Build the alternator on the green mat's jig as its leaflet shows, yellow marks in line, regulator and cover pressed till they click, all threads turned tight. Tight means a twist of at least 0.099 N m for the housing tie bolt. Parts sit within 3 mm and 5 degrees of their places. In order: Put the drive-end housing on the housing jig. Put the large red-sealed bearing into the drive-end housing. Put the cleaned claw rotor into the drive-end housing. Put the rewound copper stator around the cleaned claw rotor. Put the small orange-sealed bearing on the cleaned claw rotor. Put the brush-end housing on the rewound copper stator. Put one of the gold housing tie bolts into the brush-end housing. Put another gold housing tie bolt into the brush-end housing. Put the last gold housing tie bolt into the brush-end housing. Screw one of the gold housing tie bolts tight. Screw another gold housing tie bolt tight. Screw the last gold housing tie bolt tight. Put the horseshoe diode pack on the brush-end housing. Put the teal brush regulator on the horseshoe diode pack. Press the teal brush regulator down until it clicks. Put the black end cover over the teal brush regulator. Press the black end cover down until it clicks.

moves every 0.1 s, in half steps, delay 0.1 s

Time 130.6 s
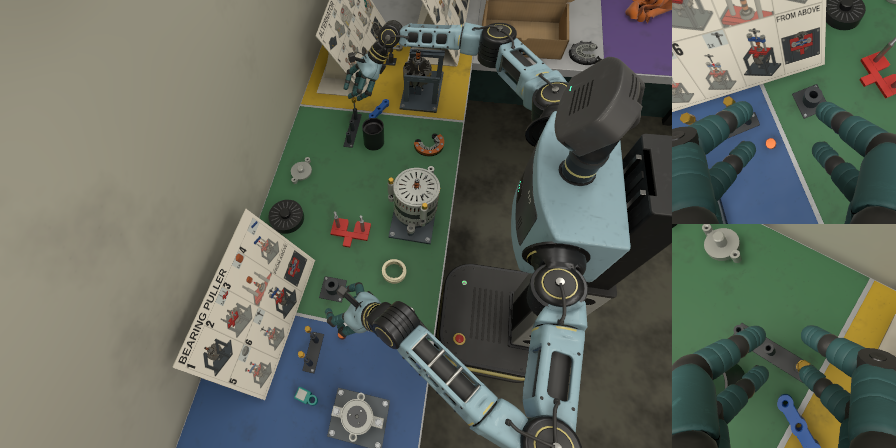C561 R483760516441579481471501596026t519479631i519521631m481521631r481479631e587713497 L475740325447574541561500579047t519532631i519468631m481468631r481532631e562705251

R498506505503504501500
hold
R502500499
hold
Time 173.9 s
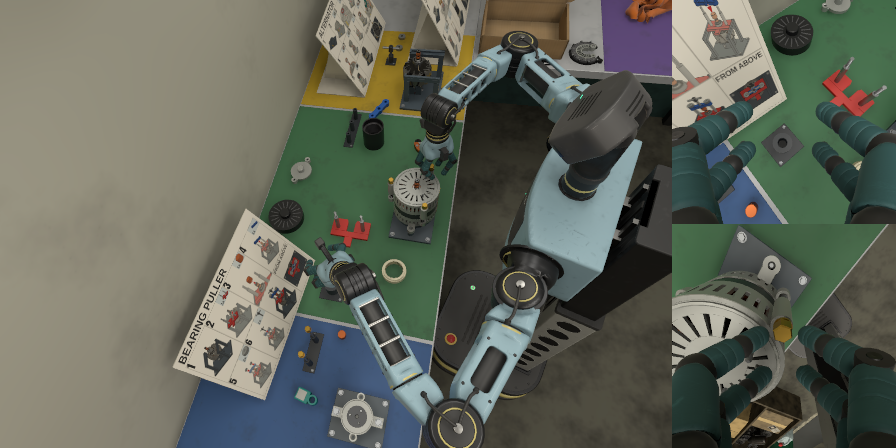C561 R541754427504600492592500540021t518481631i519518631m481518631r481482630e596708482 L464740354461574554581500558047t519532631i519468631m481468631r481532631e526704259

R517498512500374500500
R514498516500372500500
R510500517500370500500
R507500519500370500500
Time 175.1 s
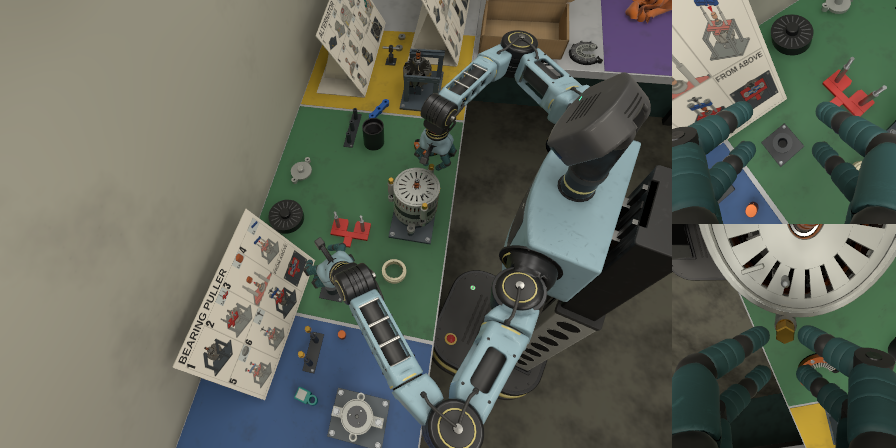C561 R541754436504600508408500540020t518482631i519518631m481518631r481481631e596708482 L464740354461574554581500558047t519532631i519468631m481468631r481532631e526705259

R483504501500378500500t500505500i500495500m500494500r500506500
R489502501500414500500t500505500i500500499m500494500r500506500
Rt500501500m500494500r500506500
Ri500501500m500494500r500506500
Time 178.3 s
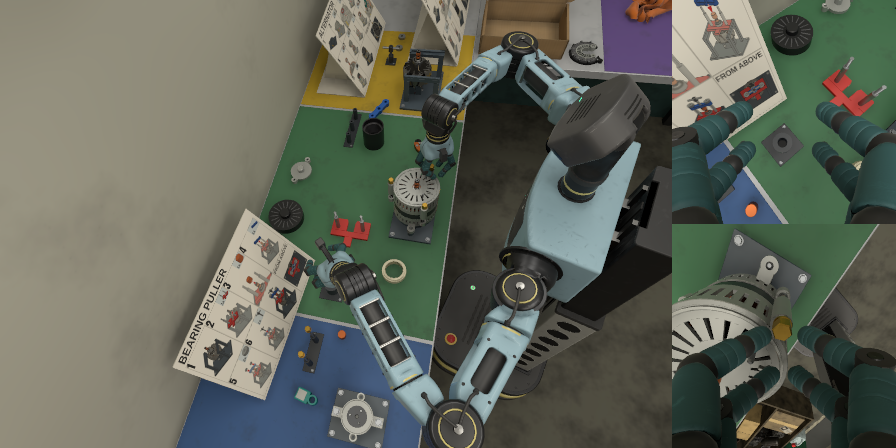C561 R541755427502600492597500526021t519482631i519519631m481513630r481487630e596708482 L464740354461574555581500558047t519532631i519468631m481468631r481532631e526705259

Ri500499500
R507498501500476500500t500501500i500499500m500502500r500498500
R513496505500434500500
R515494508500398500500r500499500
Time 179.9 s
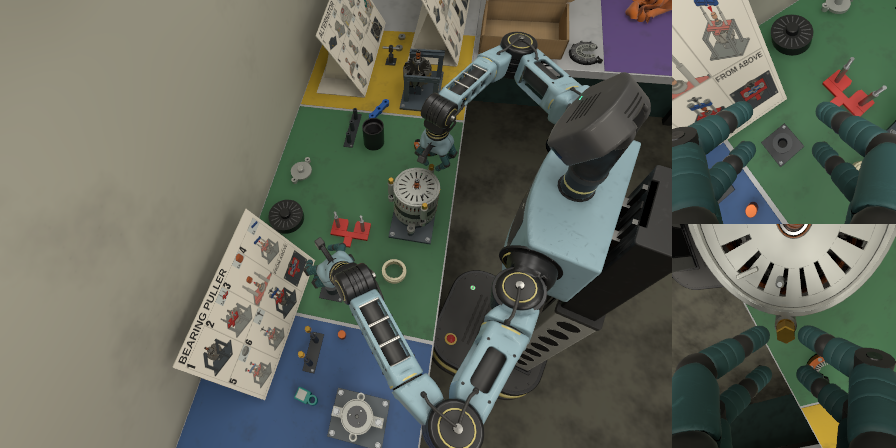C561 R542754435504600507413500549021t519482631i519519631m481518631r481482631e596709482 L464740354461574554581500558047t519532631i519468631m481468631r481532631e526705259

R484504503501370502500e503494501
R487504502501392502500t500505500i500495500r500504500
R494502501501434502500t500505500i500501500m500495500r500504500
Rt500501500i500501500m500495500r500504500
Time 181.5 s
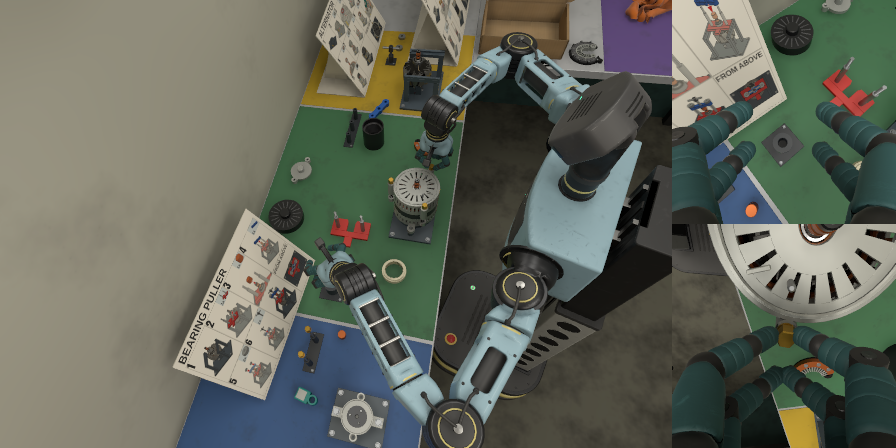C561 R542755435504600507413500550009t519489630i519514630m481504630r481494630e596709482 L464740354461574554581500558047t519532631i519468631m481468631r481532631e526704259

R516498486500632500500e501496502
R513498485500630500500
R512498483500630500500
R508498483499630498500
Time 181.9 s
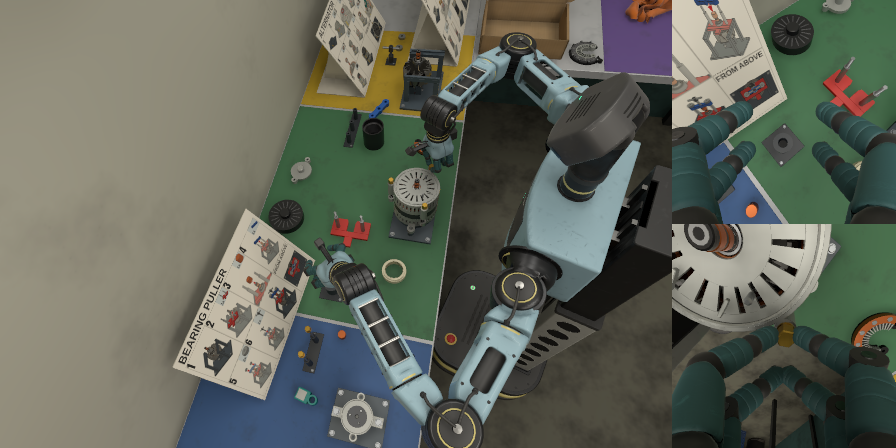C561 R543755432508600503474500597009t519489630i519514630m481504630r481494630e596709482 L464740354461574554581500558047t519532631i519468631m481468631r481532631e526705259

R505498482500630500500
R500498482498630501500
R499498483498630501500
R495498485498632501500
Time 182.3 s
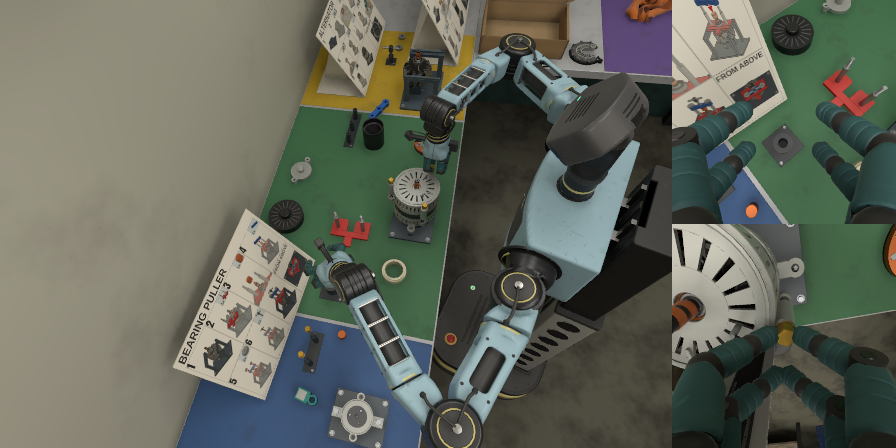C561 R543755429507600496550500587008t519489630i519513630m481504630r481494630e596709482 L464740354461574554581500558047t519532631i519468631m481468631r481532631e526705258

R491498486500632500500
R493496490500608500500t500508497i500488495m500489494r500511495
R498496492500566500500t500501500i500501500m500501500r500501500
Rt500498500i500503500m500502500r500498500
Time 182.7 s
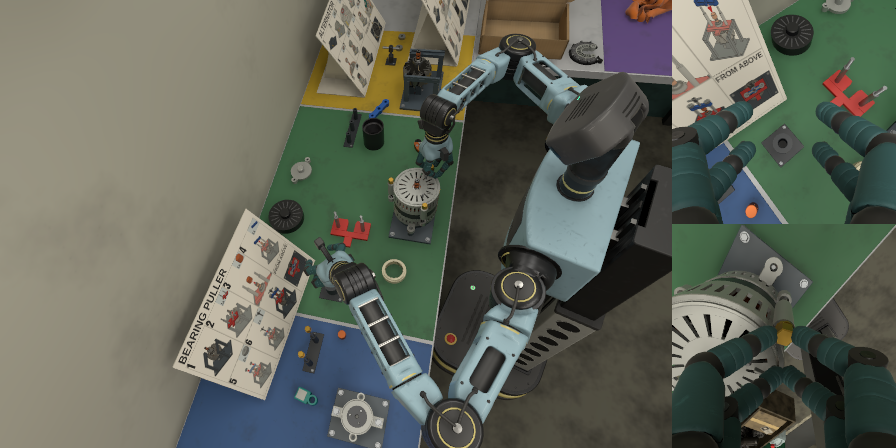C561 R541755427503600492594500533009t519488631i519513630m481504630r481493630e596710482 L464740354461574554581500558047t519532631i519468631m481468631r481532631e526705258

Rt500497500i500505500m500504500r500496500
Rt500495499i500507500m500511500r500491500
Rt500494499i500504500m500511500r500491500
Rt499496500i500501501
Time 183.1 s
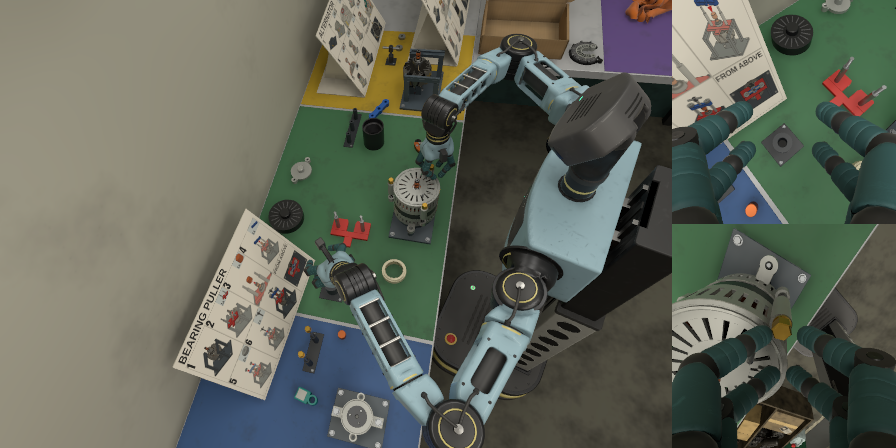C561 R541755427502600492597500526020t519483631i519519630m481512631r481487630e596710482 L464740354461574555581500558047t519532631i519468631m481468631r481532631e526705259

Rt500500501
R503498501500492500500m500502500
R508496503500456500500r500499501e497492499
R514494507500414500500
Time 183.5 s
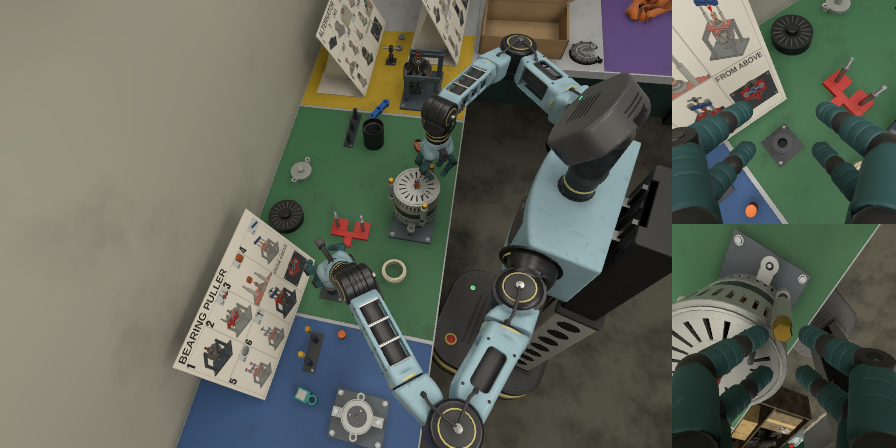C561 R541755427503600492596500529022t519481631i519519631m481518631r481482630e596710482 L464740354461574554581500558047t519532631i519468631m481468631r481532631e526705259

R516496510500386500500
R518496514500374500500
R514498516500370500500
R510498517500370500500
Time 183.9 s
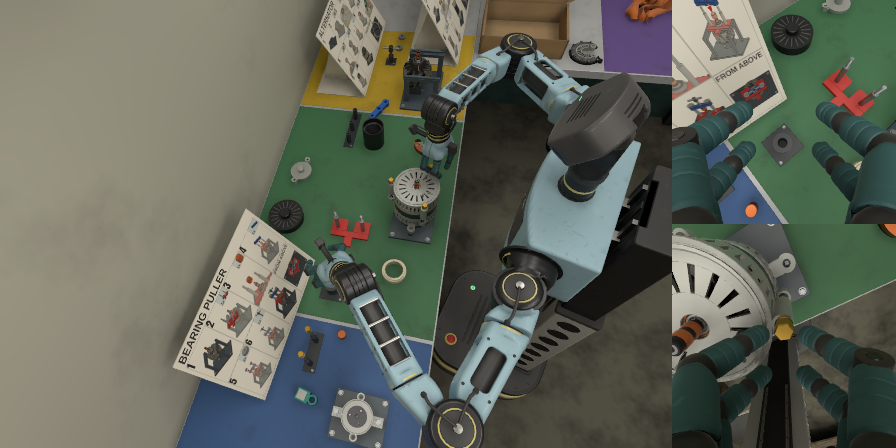C561 R543754429507600495557500582021t519481631i519519631m481518631r481482631e596709482 L464740354461574554581500558047t519532631i519468631m481468631r481532631e526705259

R507500519500370500500
R503500521500370500500
R500500520500370500500e500492500
R497500517500370500500
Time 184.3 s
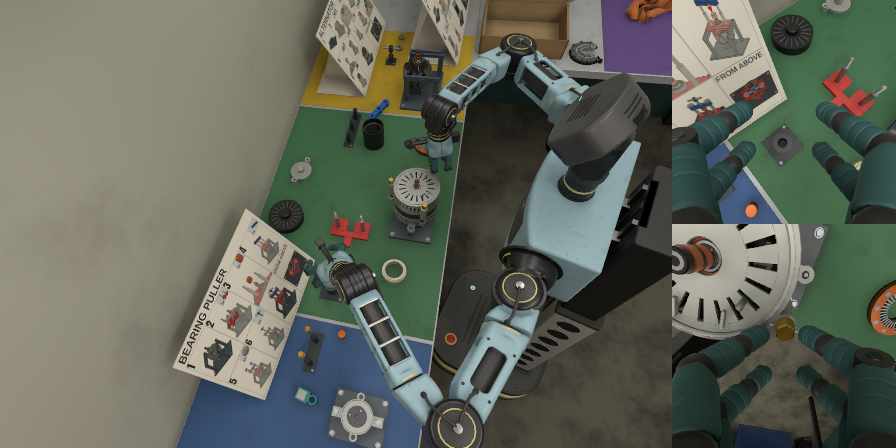C561 R544754432508600502483500598021t519481631i519519631m481518631r481482631e596710482 L464740354461574554581500558047t519532631i519468631m481468631r481532631e526705259

R492500517500370500500
R489498514500368500500
R485500511500368500500
R485504510500370500500t500506500i500494500m500496501r500506500
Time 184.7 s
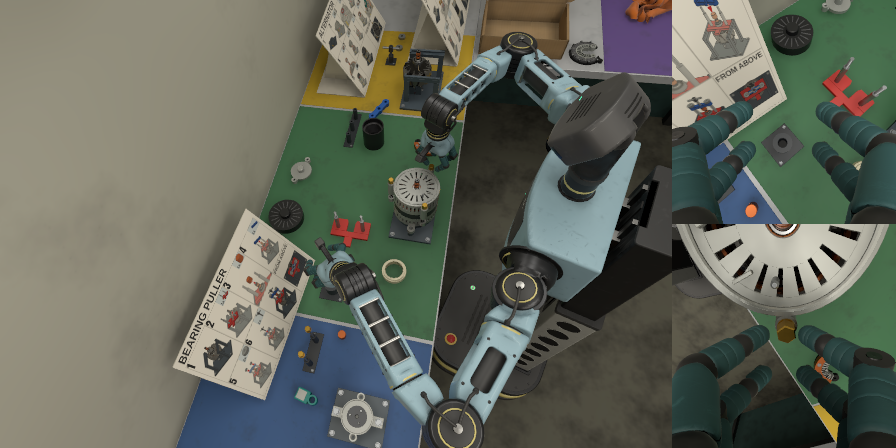C561 R542754435505600507418500557021t519481631i519519631m481518631r481482631e596709482 L464740354461574554581500558047t519532631i519468631m481468631r481532631e526705259

R485504505500370500500
R485504501500378500500t500506500i500494500m500495500r500506500
R491502500500414500500t500506500i500499500m500494500r500506500
Rt500501499i500500499m500494499r500506499
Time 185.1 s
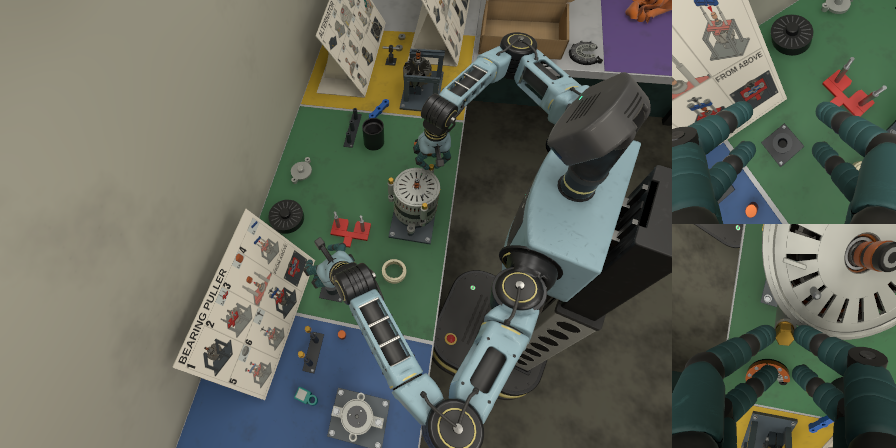C561 R539755436499600508401500486012t519486632i519515632m481514631r481488631e596709482 L464740354461574554581500558047t519532631i519468631m481468631r481532631e526705259

R501502497500484500500m500494500r500506500
Rm500495500r500505500
R503500496500500500500m500495500r500504500
Rt499504499i500495499m500496498r500504498
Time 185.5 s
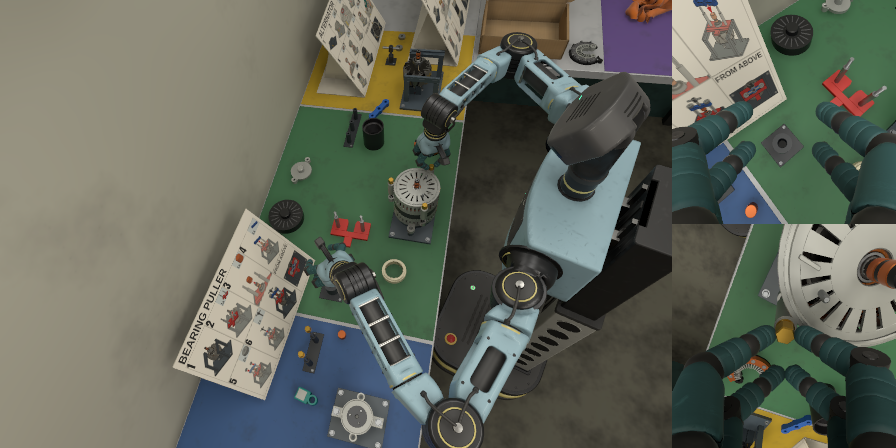C561 R538755436498600508404500474013t519487631i519515631m481508632r481494632e596709482 L464740354461574554581500558047t519532631i519468631m481468631r481532631e526705259

R505500496500502500500t499510496i500486495m500487493r500513493
R505500496500510500500t500515493i500477489m500479487r500521487
R510500498500548500500t500513494i500480491m500482490r500518489
R517502499500592500500t501514494i500478490m500480489r500520488e501494502
R522502494500624500500t500515493i500478489m500479488r500521487e501496502
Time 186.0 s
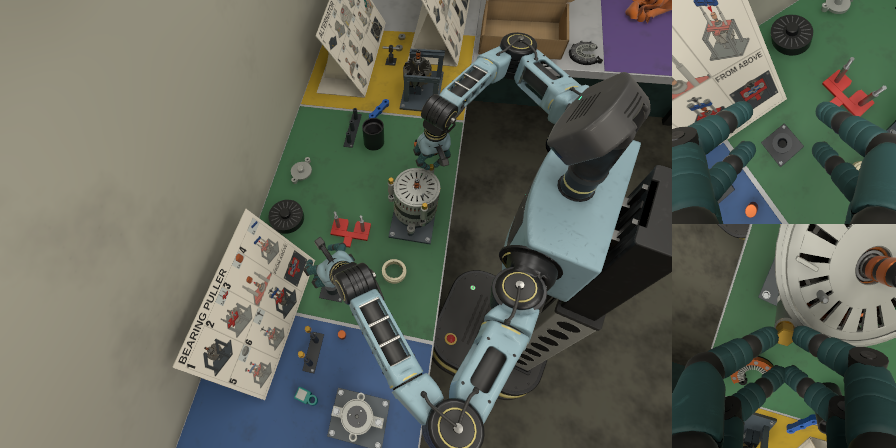C561 R539755436499600509402500482009t518489630i519514631m481506630r481495630e596709482 L464740354461574554581500558047t519532631i519468631m481468631r481532631e526705259

R523502492500640500500
R521502488500644500500
R519502484500646500500
R516500482500646500500
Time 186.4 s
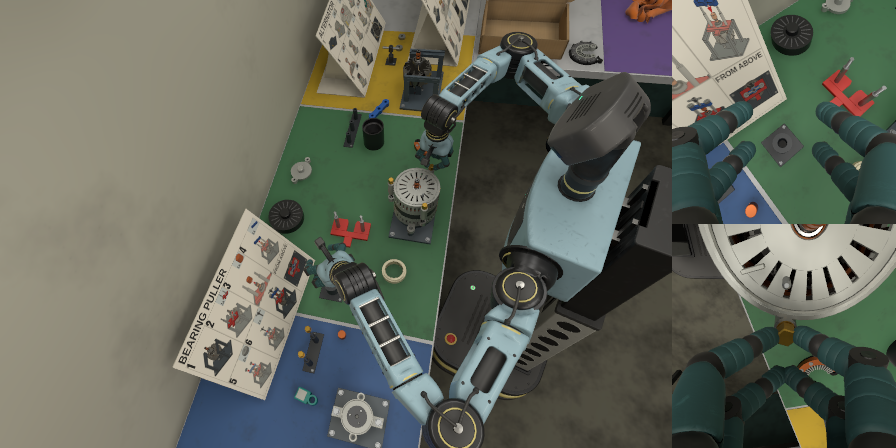C561 R542755435505600507417500556008t518489630i519514631m481506630r481495630e596709482 L464740354461574554581500558047t519532631i519468631m481468631r481532631e526705259

R513498481500644500500
R508498479500644500500
R505498478500644500500
R501498479498644501500e499496498
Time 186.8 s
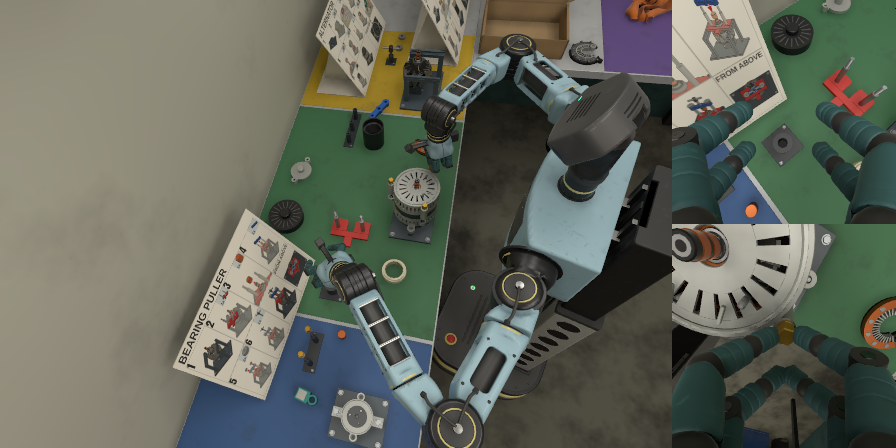C561 R544755432508600501489500599008t518489630i519514631m481506630r481495630e596710482 L464740354461574554581500558047t519532631i519468631m481468631r481532631e526705259

R497498479498644501500t501513494i499477489
R492498484498644501500
R491498486500636500500t500510496i499482492m500484491r500516491
R496496491500596500500t499504499i500494498m500494498r500506498
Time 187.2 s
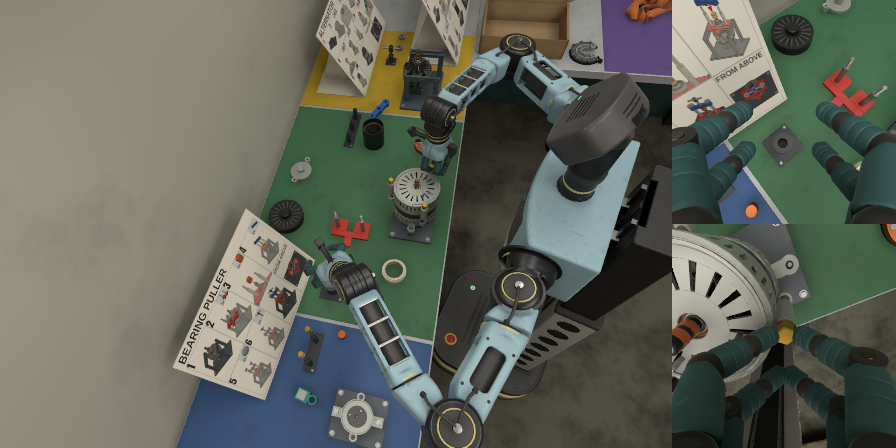C561 R542755428506600494569500573008t519489630i519514631m481506630r481495630e596710482 L464740354461574554581500558047t519532631i519468631m481468631r481532631e526705258

R499496494t499500500i500502500m500501500r500499500
Rt500498499i500504500m500503500r500497500
Rt500496499i500506500m500505499r500495499
Rt500494500i500507500m500510500r500489500
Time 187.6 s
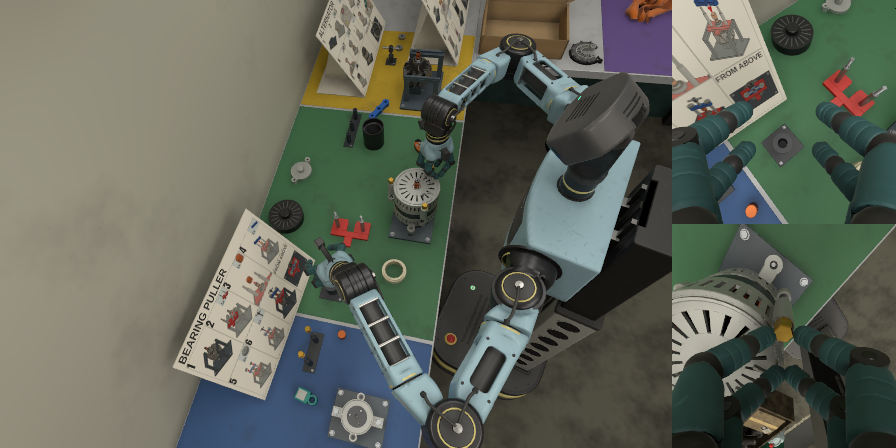C561 R541755427503600492592500538013t518486631i519515631m481508631r481493631e596710482 L464740354461574554581500558047t519532631i519468631m481468631r481532631e526705258

Rt500494500i500502500
Rt500498501
Rm500503500r500496500
R506498504500476500500m500502500
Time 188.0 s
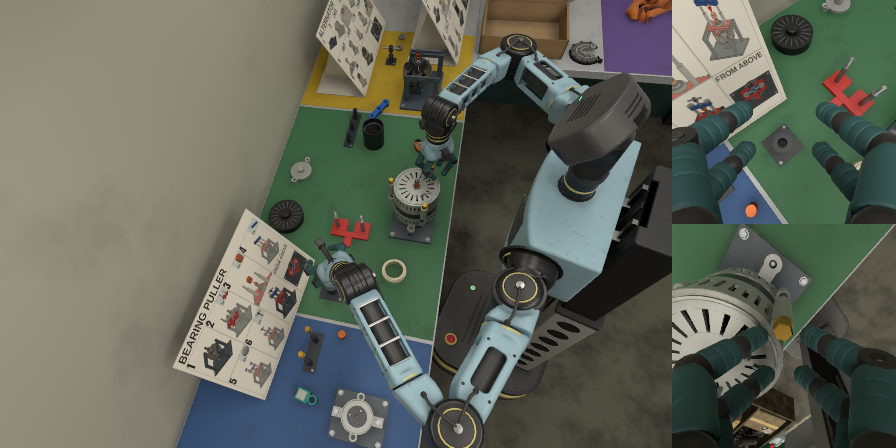C561 R541755427503600492592500538023t519480631i519520631m481517631r481483631e596710482 L464740354461574554581500558047t519532631i519468631m481468631r481532631e526705259

R512494507500432500500r500499500
R514494511500392500500
R516496515500370500500
R513498518500364500500
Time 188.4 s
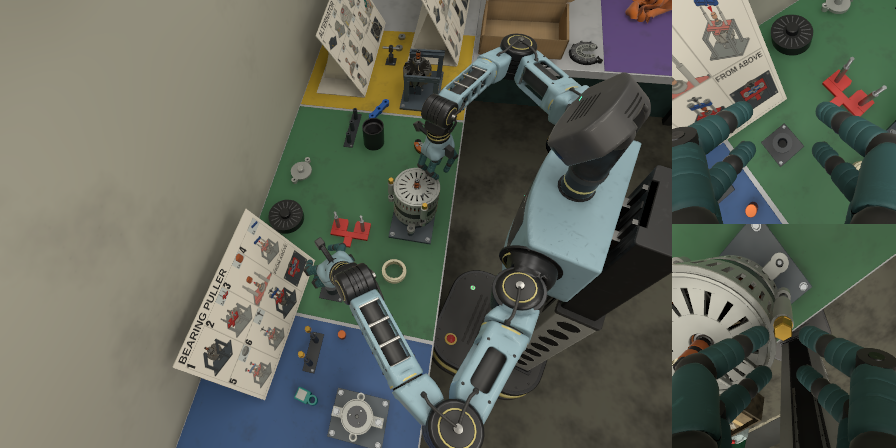C561 R543754428506600494575500566022t519481631i519519631m481519631r481482631e596710482 L464740354461574554581500558047t519532631i519468631m481468631r481532631e526705259

R509498520500362500500
R505498520500362500500e497494499
R500498520500362500500e497492499
R498500519500360500500e500496500
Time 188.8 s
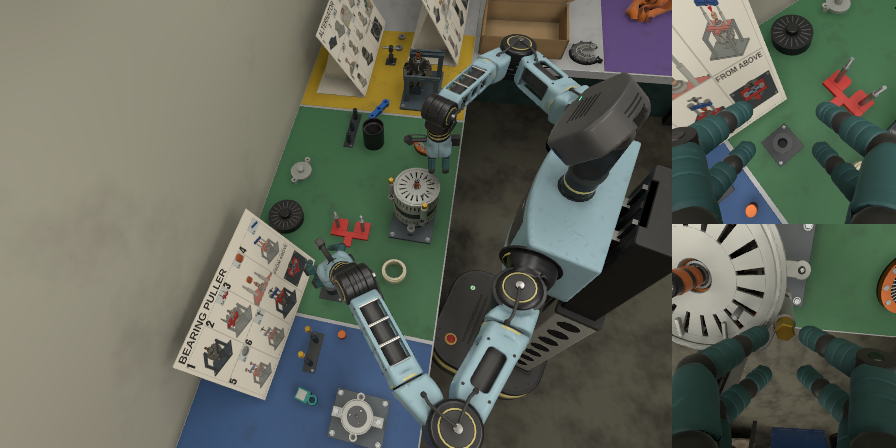C561 R544754431508600500503500600022t519481631i519519631m481519631r481482631e596710482 L464740354461574554581500558047t519532631i519468631m481468631r481532631e526705259

R493504519500360500500e500498500
R490508516500362500500t500505500i500496500m500496500r500504500
R486508513500362500500
R489506510500386500500t500505500i500496500m500496500r500504500
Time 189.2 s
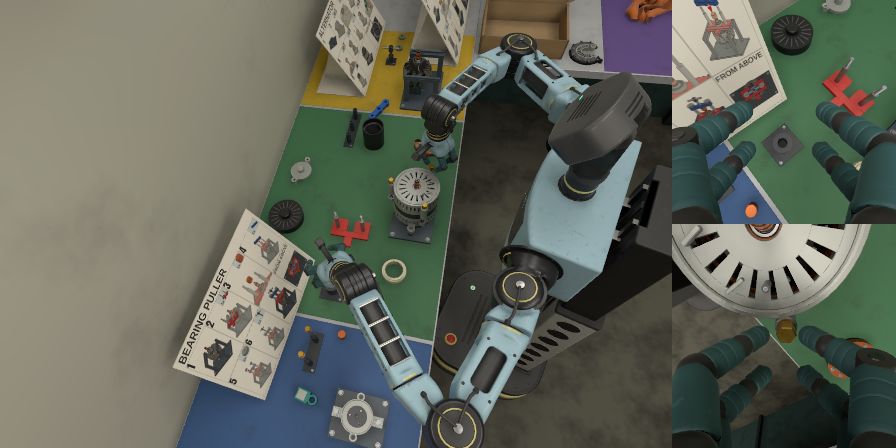C561 R543755435506600506428500569020t519482631i519518631m481518631r481482631e596709482 L464740354461574554581500558047t519532631i519468631m481468631r481532631e526705259

R494502505500432500500t500505500i500496500m500496500r500504500
Rt500505500i500496500m500496500r500504500
Rt500501500i500501500m500496500r500504500
Rm500496500r500504500
